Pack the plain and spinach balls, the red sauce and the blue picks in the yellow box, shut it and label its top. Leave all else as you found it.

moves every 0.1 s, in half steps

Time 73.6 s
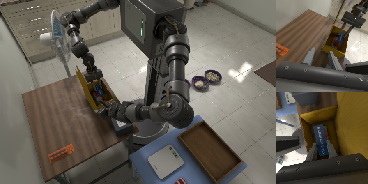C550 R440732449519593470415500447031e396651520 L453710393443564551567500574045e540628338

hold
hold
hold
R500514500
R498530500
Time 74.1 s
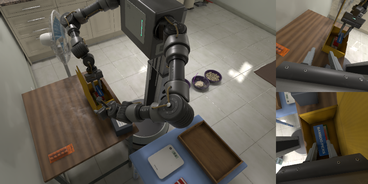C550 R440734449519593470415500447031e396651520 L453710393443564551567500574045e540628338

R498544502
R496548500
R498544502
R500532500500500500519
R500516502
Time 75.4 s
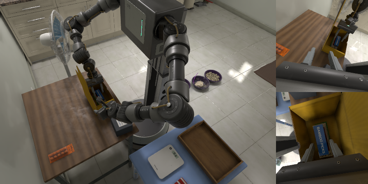C550 R440744449519593470415500447050e399658521 L453710394443564551567500574045e540628338

R499440508498500500500e479464508
R494422519496502498500e469450525
R471414539489506493500
R447422560481512490500
R429428574477514487500
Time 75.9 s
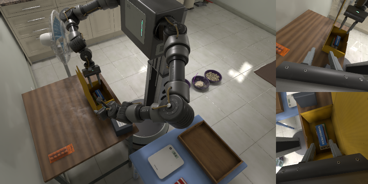C550 R435726455520590463413499451047e392648534 L453710393443564552567500574045e540628338

R425434578475514487497
R425434578473514487497
R423434576473516487497
R421434576473516487500e531454654
R419442571473516487500
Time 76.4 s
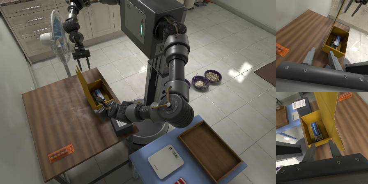C550 R416710474523578442407499463044e394639575 L453710394443564551567500574045e540628338

R416474545473514489500
R418508517477514489500
R436526497483510494500
R459522491488508497500
R483512492
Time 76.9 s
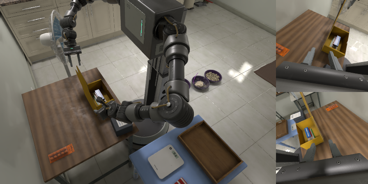C550 R399709480522565427404500472044e400639586 L452710394443564551567500574045e540628338

hold
R500500500
R500500500500500500500
hold
hold
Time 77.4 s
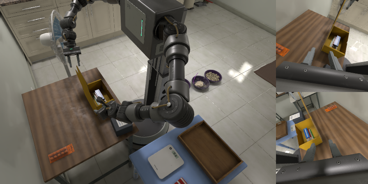C550 R399710479521564426404500473044e400639586 L453710394443564551567500574045e540628338

hold
R503504494500498500500 L495506506500502500500
R506512487500494500500 L489512511500504500500
R511526473500488500500 L480524520500510500500
R516534462500484500479 L473534527500514500478
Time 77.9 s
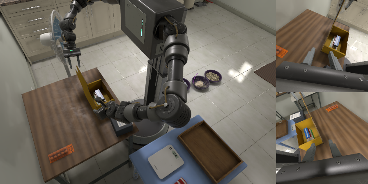C550 R400712477524564427405500469044e398641583 L451712396445564553569500572045e536630338

R523538458500482500500 L472538535500518500500
R524534464500482500500 L478534536500518500500
R521526478500486500500 L489526529500514500500
R517518488500492500500 L496518522500510500500
R511510493500496500500 L499508512
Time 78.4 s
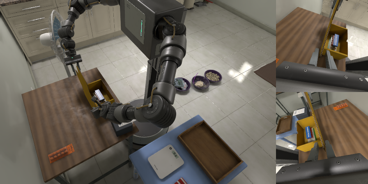C550 R405719469533564431410500457023e396646572 L446720403452564560578500562023e525635342

hold
L500500500
R500498500500500500477 L500500500500500500477
hold
hold
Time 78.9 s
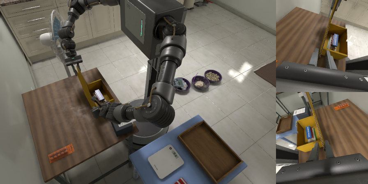C550 R405720469534564431410500456012e396647572 L446720404453564560579500562017e525635342

hold
hold
hold
L500500500500498500500
R504500502500506500500 L502500502500494500500
R508500503500512500500 L506500505500486500500
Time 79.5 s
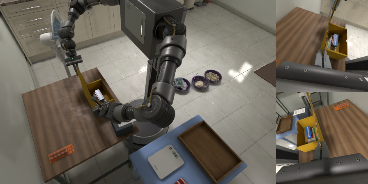C550 R405720469533564431410500457002e396647572 L446720404452564560578500563002e525636342

R513500506500524500500e513504528 L509500509500476500500
R517500506500534500500 L513500514500466500500
R521500506500540500500 L514500516500460500500e530520499
R522500504500542500500 L514500518500458500500
R520500502500542500500 L512500517500458500500
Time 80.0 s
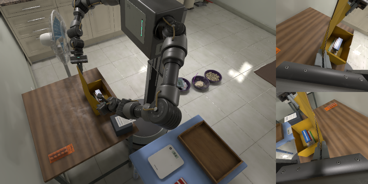C550 R409720470512564424401500484002e401650580 L449720407437564544557500582002e532640341

R520500500500542500500 L510500519500458500500
R522502499500542500500 L508500521500458500500
R523502497500542500500 L506500521500458500500
R523500497500542500500 L505500523500458502500
R523500495500540500500 L503500523500458502500e494572536
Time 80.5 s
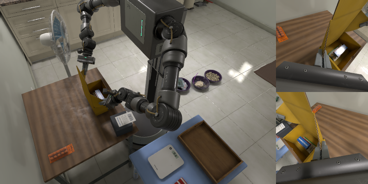C550 R414720470484564425402500521002e407659583 L451720411426564518524500597002e535652345

R521502492498540502500 L501500524500458502500
R521502490498540502500e553582476 L497500524500460504500
R521502488496538504500e580604473 L499502526499462506500e525644603
R524502487493536505500e624630468 L499502526499466508500e542664646
R524504487491536507500e666644452 L501504526499466510500e547666687
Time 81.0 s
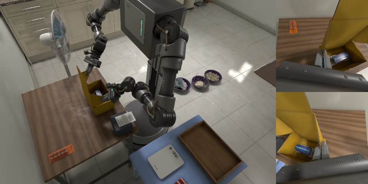C550 R419720468458563435415498553002e424681577 L451720416423563491489501599002e538681366

R523504489491538507500e689636429 L501504528497462512500e544646714
R523504489489538507500e693606417 L499504528497460512500e545610721
R522506486489540509500e688576419 L497504524496460514500e545572708
R522508486487538511500e666546436 L498508520496462518500e541542668
R519510490484534516500e631522461 L500510518492468521500e534518623
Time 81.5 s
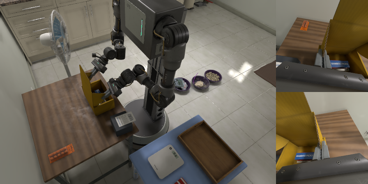C550 R424722466434556449438499579002e470706558 L452722422426556463456501590002e549707417

R517514496481524522500e595504497 L504514517487476527500e541506581
R516520502479514530500e556496520 L508520515482484532500e554500552
R515524506476506534500 L511524511478492536500e558496537
R513526508478502536500 L511524509478498536500e549496528
R509522505482500530500 L509522507481500528500e530496520
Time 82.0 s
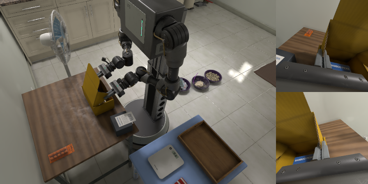C550 R428727466418529450448501586002e483706561 L454727425420529448445499584002e561707430

R506516503488500521500 L506516503486500519500
R502508500493500511500 L502508502493498511500
hold
hold
hold
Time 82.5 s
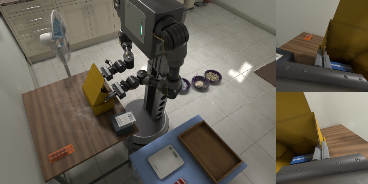C550 R429729467416518449448501585002e483706562 L454729426418518446445499584002e562707432

R500500498500500500516
hold
L500500500
R500500500
R504498502
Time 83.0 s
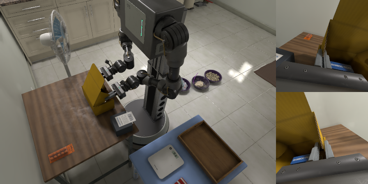C550 R429729467416518449448501585018e483706561 L454729426418518446445499584002e562707432

R513496510
R526494519500498500540
R538490535504494496540
R537484546509484493533
R512480550516468486500
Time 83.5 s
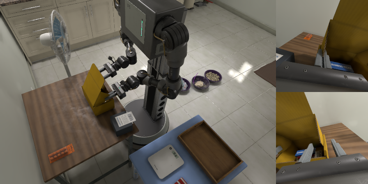C550 R436727474421523444442499581065e485704570 L455729426418518446445499584002e562707432

R486478549522456480500
R472478549527450479500e350432616
R473478547529448477500
R473476543529448479500
R474472535528448481500
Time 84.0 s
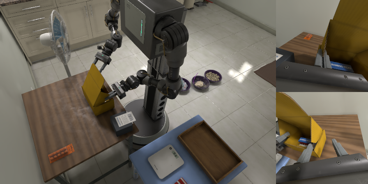C550 R431721485455549425414498550065e451686597 L454729426418518446445499584002e562707432

R471468521526448485500
R469462509527446489500
R466460494527446493500
R464456484527446495500
R464452476527446497500
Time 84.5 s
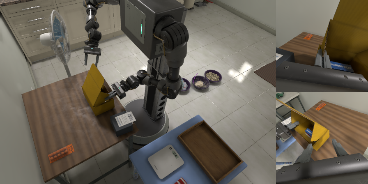C550 R423711485493567426400497507065e415654599 L454729426418518446445499584002e562707432

R465450470528444497500
R473448455530444499500
R483444436532446504500
R496442413533448508500e410444317
R510444398533452510500
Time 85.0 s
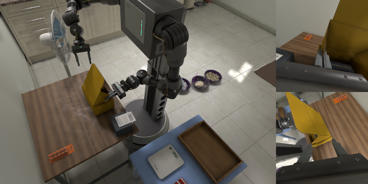C550 R419698471519583448407498463065e393640571 L454729426418518446445499584002e562707432

R527450390529462509500
R545458386521472508500
R561470390513484508500e498446323
R570480399507494505500e511452350
R572492420504500502500e520468377
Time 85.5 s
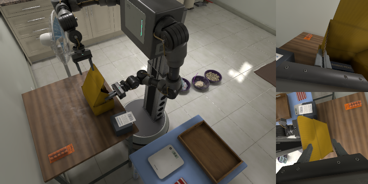C550 R432690444522591464415500447065e388627525 L454729426418518446445499584002e562707432

R571506444502500502500e525500406
R561522481e518520450
R547534507500500500500
R536546522
R528554519
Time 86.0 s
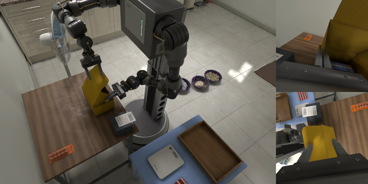C550 R444697442521591465415500447065e391631513 L455729426418517446445499583002e562707432

R519562512
R507564505
R494564497
R487562494
R483552492
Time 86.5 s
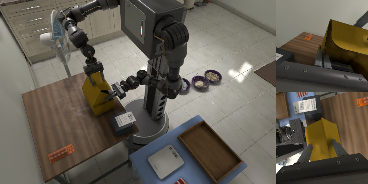C550 R444712442522591465415500447065e394642515 L454729426418518446445499583002e562707432

R483538490
R487522492
hold
hold
hold
R498504502 L500498500500502502516
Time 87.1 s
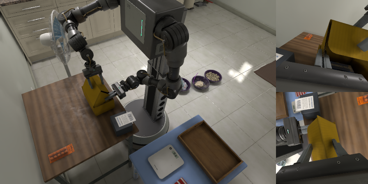C550 R443715441522591465415500447066e395645515 L454729426418518446445499583002e562707432

L502498502
R498508502 L511496507
R498510502500500502497 L526496515
R498512504500500502509 L548490520
R500512504500500502500 L565486515e568484520
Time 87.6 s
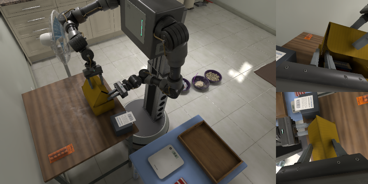C550 R443716441521591465415499447065e395646516 L459728428417518447446499584018e566706433

L579482479
R500510502500500502500 L584480437496500498532
R500512502497500506500 L577478406489504491500
R504516504495500509500 L567480405480508482500
R509522507488500519500 L542486428469514472500
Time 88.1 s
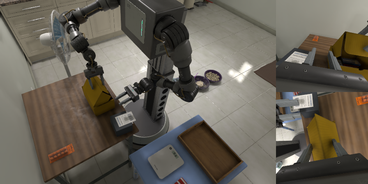C550 R443718442517591463415495447066e396648517 L478723414417519448448508585048e586699419

R513526510483500528500 L519492454459518467500
R517532512480500532500e517540506 L505496470456518465500e504486444
R517534512478500534500e521550512 L503498474456518463500e499488452
R515536510478500534500 L501498474458518461500
R513536510478500532500 L501498472458520461500
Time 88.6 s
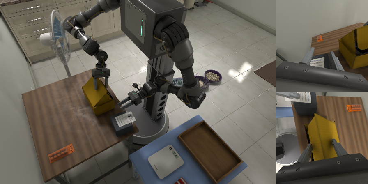C550 R447725444494585448421464451066e400659519 L481722405416527453470550581050e589694405

R511532509485500524500 L503498474456520461500
R509526509 L503498476456520463500
R505512507505500493500e500500498 L503498476460518465500
R504502504517500474500 L503498476463516468500
R504500504527500461500 L503500474463516468500
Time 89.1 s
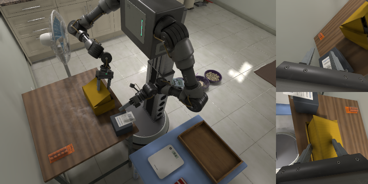C550 R450730445491584446422460452065e402664523 L481722399418536455503580559050e589692398

R507510509531500455500 L503500474462518465500
R509522511527500459500 L503498474460518463500
R507532509517500472500 L503496476462518465500e492496483
R505536507510500487500 L502496480469514474500e492496485
R504528504 L502498484478510481500
